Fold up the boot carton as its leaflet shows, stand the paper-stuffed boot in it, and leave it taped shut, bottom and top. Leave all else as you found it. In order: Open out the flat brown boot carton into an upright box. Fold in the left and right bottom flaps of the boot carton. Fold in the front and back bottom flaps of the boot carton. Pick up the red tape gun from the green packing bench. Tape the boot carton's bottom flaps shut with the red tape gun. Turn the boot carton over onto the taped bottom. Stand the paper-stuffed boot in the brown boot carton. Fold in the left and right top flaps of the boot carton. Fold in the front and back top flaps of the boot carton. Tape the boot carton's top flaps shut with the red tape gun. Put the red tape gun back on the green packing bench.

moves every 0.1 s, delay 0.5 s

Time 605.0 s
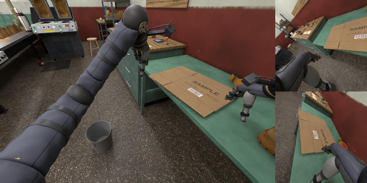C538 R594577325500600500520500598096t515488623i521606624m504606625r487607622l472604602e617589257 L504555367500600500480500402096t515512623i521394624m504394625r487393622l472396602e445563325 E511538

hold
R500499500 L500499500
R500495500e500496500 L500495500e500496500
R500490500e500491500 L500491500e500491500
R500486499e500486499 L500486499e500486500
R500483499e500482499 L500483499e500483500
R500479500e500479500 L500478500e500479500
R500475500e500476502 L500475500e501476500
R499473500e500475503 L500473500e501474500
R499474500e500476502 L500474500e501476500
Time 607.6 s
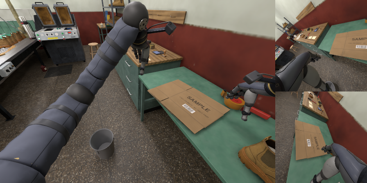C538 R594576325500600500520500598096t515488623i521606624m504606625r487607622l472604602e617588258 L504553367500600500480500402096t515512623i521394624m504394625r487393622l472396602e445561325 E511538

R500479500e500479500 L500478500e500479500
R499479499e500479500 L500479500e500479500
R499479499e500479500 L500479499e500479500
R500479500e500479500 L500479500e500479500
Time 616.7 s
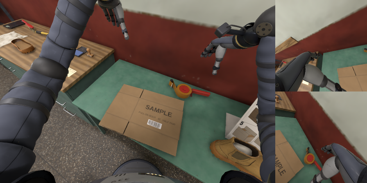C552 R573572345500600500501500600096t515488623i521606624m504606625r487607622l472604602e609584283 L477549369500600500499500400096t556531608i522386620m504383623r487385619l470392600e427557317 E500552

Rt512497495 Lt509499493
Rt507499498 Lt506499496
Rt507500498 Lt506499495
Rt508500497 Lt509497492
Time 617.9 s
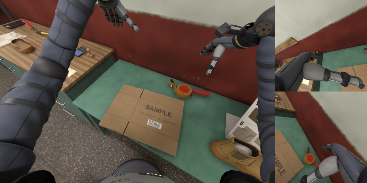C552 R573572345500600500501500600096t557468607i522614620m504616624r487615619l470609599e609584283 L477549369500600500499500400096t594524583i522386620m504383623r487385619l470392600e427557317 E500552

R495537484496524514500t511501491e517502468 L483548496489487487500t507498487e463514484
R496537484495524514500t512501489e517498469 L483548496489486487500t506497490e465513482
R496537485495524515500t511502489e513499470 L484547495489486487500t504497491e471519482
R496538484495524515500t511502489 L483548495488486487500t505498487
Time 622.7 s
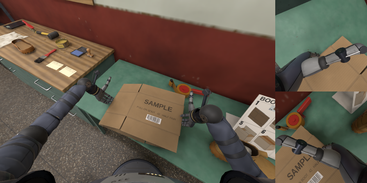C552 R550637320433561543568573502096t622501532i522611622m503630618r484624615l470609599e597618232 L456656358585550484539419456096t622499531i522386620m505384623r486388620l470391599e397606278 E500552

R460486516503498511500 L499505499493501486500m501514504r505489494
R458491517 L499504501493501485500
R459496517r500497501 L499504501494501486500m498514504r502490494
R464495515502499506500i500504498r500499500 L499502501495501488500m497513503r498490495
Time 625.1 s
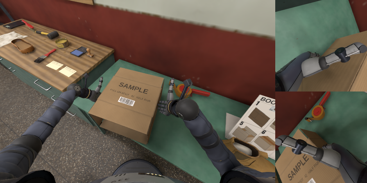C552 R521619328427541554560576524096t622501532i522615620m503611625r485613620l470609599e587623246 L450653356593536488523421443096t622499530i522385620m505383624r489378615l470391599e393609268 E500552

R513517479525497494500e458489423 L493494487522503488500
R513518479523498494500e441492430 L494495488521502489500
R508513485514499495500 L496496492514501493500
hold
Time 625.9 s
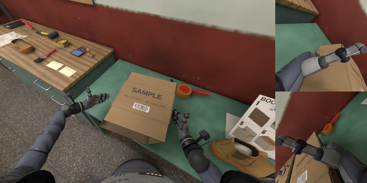C552 R535630311427513567567532567096t622501532i522615620m503611625r485613620l470609599e585610190 L445646346599514499504467406096t622499531i522385620m504384624r487385619l470391599e397619244 E500552

hold
L500500499
R500500500i500499501
hold
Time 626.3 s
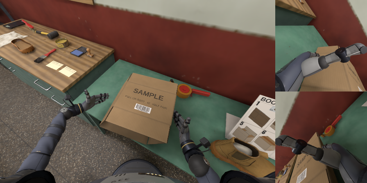C552 R536632309427512567568528568096t622501532i522615620m503611625r485613620l470609599e580609185 L445646345599512499503472404096t622499531i522385620m504384624r487385619l470391599e398620243 E500552

L500500500
hold
Ri500504498 Lt500497502i501499499
Ri500506497 Lt501479511i501493496m500494498r500498499
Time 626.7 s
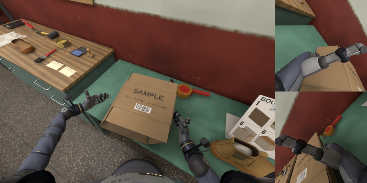C552 R536632309427512568568528568096t622501532i522615620m503611625r485613620l470609599e580609186 L445646345599512499503471404096t622499531i522385620m504384624r487385619l470391599e398620243 E500552

Lt490445527i503485490m500486495r499490495l498497498
Ri501500500 Lt465419534i504478484m500473487r497480488l496495496
Ri500497501 Lt438421530i504479482m500475486r496477483l492489489
Ri500496502 Lt445450518m500482487r497485488l492487487
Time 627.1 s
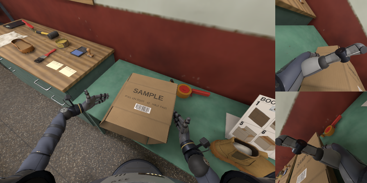C552 R536632309427512568568528568096t622501532i522613621m503611625r485613620l470609599e580609186 L445646345599512499503471404096t622499531i522385620m504384624r487385619l470391599e398620243 E500552

Ri500495502 Li501494493m500489490r499491491l494491490
Ri500495503 Lr499495495
Ri500494503 Lt493497501i500498497l499499498
Rt500502501i500497502 Lt495498501
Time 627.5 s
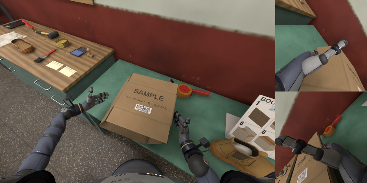C552 R536632309427512568568528568096t622501532i522618619m503611625r485613620l470609599e580609186 L445646345599512499503471404064t614448556i525370611m504368618r485374614l468389598e398620243 E500552

Rt501518509i501506497m500506499r500501500 Li500497497l500499499
Rt492553525i503518489m501515495r499509496l499502499 Lt498499500
Rt468579533i504530478m501530487r499520488l496503498 Li500498497
Rt443579531i504526478m501534479r498524483l492511490 Li500499498
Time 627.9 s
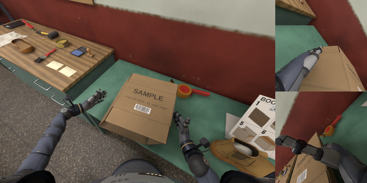C552 R536632309427512568568529568096t622501532i522613621m503611625r485613620l470609599e580609186 L445646345599512499503471404031t561398574i527358599m504347603r483357599l460378587e398620243 E500552

Rt440554520m501520487r499516488l492512488 Li500501500
Ri501505493m500510491r499510491
Rm500505495r500507494 Li500500501
Ri500503496r500505495
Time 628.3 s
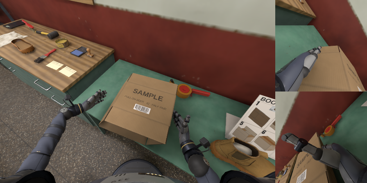C552 R536632309427512568568528568082t623521542i523618619m503618624r484616619l470609599e580609186 L445646345599512499503471404030t556396575i527357597m504347602r482355598l460377585e398620243 E500552

Rm500502498
Rt499501500 Li500500499
R496504501503500507500r500499500 L510501495502500504500i500499498
R491510501507500516500r500499500 L524502488504500509500
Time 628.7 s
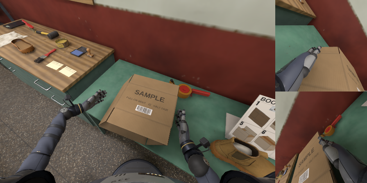C552 R536632309427512567568529568030t562601575i526641600m504650606r482640603l462619590e580609186 L445646345599512499503471404029t556396575i527357597m504347602r482355598l460377585e398620243 E500552

R488513500510500521500r500504495 L533502483505500513500i500499498
R486513500510500521500t501500500e449512501 L534501482506500514500
R486510503508500518500e469510508 L531502485505500511500
R486506505506500514500e480509510 L527503488504500508500
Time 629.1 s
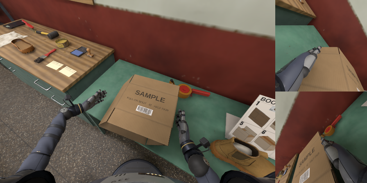C552 R536632309427512567568528568029t556604574i526641600m504654602r483642601l461619590e580609186 L445646345599512499503471404030t556396575i527356597m504347602r482355598l460377585e398620243 E500552

R483500506503500506500t497501500r500499500e485506507 L519503492
R479494507499500498500t496501500i501502497r499503496 L509504496500500499500
R475491509495500491500t497501500i501502497 L499501500497500494500
R472492511494499487500t501500500i500501497 L495498501495500491500m500499499r500501501
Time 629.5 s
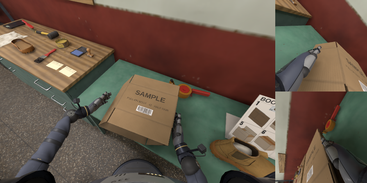C552 R531635310428484567559537572028t556604574i526641600m504654602r483641602l461620589e559614184 L457647339596528501507479402028t556396575i526359600m504347602r482355598l460377585e397620237 E500552

R470494513493498486500i499501498r499503496 L495498502495501490500l499502502
R470496513493498486500i499500498 L497499501494502490500m499500500r499503503l499503503
R471497511495498488500t501499500i499500498r498501497l499502497 L499499500494503490500r498504504
R473499511496498491500i498497502m500498502r498501498l499502497e498509515 L502499499494504491500i499503503r498504505
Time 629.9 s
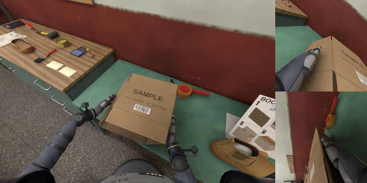C552 R524635312430473566555539574029t555604574i527643598m504654602r483641602l461620589e552616187 L464649335594535503509483402028t556396575i526359600m504347602r482354596l460376584e398620234 E500552

R473501510496497492500t500499500i498499499r498497502l499502497 L505499498495504491500i499504503m499503503r498504504l498503503
R472500510497497493500t499500500i498497501m500497504r498499499l499501497 L508499497495505492500i500504504r498504505l498503503
R478487510496496497500t502499501i498498499m500496505r498497501l499501498e519514526 L511487496492506495500i500504504m499504504r498505506l499503503
R484467510493495503500t504498502i499499499r498498500l499500499e540519536 L515469495489506498500i500505504m499505505r498504505l500503504
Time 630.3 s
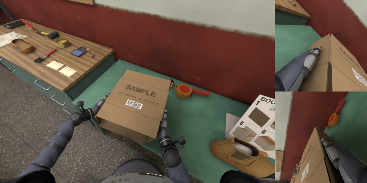C552 R513634317427495569563534569031t556604574i528645596m505655600r484645598l461621588e549618190 L460646337597524504509479403031t555396575i527356596m505344599r484352594l461376583e399621234 E500552

R490455512490495507500t503498502i499499501m500493508r498496504l499499500e550522553 L519457496487505502500t501502503r499505505l500502502
R493453514488494508500t500499502i500498502l499498501e548521570 L520454498485505504500t502503503i501503501r499505505l500502502
R494455518485493509500t501498503i500498503r499495507l499498501e542516586 L521455500482504505500t502503504i501502500m500505506r500505505l501501501
R495457523483492510500t501499503i501498503m501492509l500498501e523510590 L521457501479503506500i501506505r500505506l501501502
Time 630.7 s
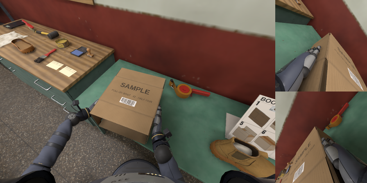C552 R506635320430512570570528566032t554605573i527646593m505657598r483648594l460624584e544620194 L457644339599515506509475404031t555395573i527354594m505344598r483353595l460377585e400621234 E500552

R496459526481491511500i501497504m502491510r500494508l500499500e511501593 L521459503478502506500t502503504i500503504m500506507
R496462529480490511500t501498502i501497504r501491511l500499500e505492593 L522462505477500505500m500505506l501500501
R498466533480489510500t500499502i501497505r501492510l500499500e507481589 L524465507476499505500t502504505i500503505m500505506
R500471536479488510500i501497505m502491511r501490512l500498501e507473580 L525469509475498504500m500506507
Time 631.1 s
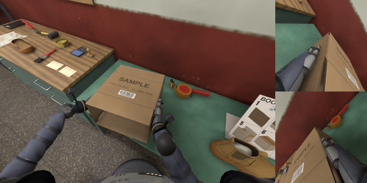C552 R506620324429520568569541560032t555605573i526646591m503658597r481648591l459627580e561628211 L457628340598517503510459409029t554394572i526355593m504345599r482355596l459379586e387612240 E500552

R500476537479488511500t500499502i502496506m502490511l500499500e501471567 L526474510475498503500t502505506i500504505r499506506
R498481537478488511500m502489512r501490512l500499500e502468557 L525478511475498503500i499504505m499507508r499506506l499500500
R495487537478488510500m502488513l500499500e508464549 L524483512475499501500i499504505
R495492537478490510500t500499502r501489513l500499500e510462542 L525487513475499500500t500504506i499504505
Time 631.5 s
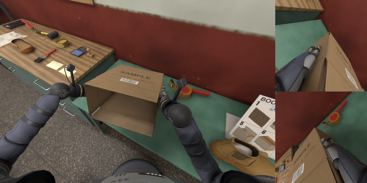C552 R510604333424531557561564547033t557603574i526645592m503657596r481649591l459627579e568629249 L460612344596527502520436426030t555395572i527355593m504345599r482354597l460378586e381603255 E500552

R494499535478491510500t499499502i501496506m502488514l499499499e508464535 L525493514474499499500m498507508r498505506l500499498
R492504533478492510500m502487514r500488514l499499499e504464531 L523497515474499498500i499503504l500498498
R490510530477494509500i500494508m501485516r500489512l499500499e499466527 L522503514474500497500i498503504
R489516527477496509500t499500501i500495506m501484517r500488513l499500498e493468525 L521509514474501496500i498504505e530482530
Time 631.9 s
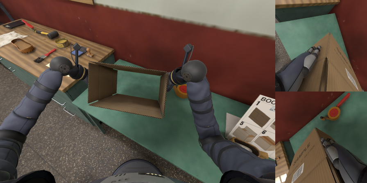C552 R515595347415540536550582527033t557603575i527646593m504657597r482649592l459627579e572615279 L463601350593536503534417455030t556396573i528356595m505346600r483355597l461378586e386597276 E500552

R488519523479498509500i500494507m501483517r500487514l498500498e488473521 L520513513477501495500r498504505e525480526
R486520519483499509500i499494507r500487514l498500497e484477517 L519514511481501495500t501504506i499505506l500499498e522483521
R486520512490500508500i499493507r500486514l498501497e487487510 L518516506487501494500r499504504e519494514
R485518505496501508500t499500500i499493507m501483517r500486515l499501496e492500502 L517517501r499505505
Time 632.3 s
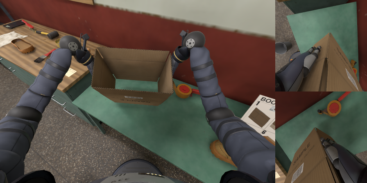C552 R518595361411544511544590501033t556603575i528646594m505657597r482649592l460627579e577597296 L466598358591541498541409491030t555396574i528356595m505346601r483355598l460378586e396589293 E500552

R495511500i499494506m501482517r500485515l499501496e502508496 L506511498498502493500i499506506m499508508l500499499
R510501498i499493507m501482517r500485515l501500500 L491501498t502504506
R522497498t500501499i499496503m501483515r500486513l501499502e522504492 L481496499500501494500t502504504i499504505m499507507l500498498
R529493499501502506500i499500499m500486511r500490508l501499502e527498491 L474492500501501495500t502503503m500504504r500502501l500498498
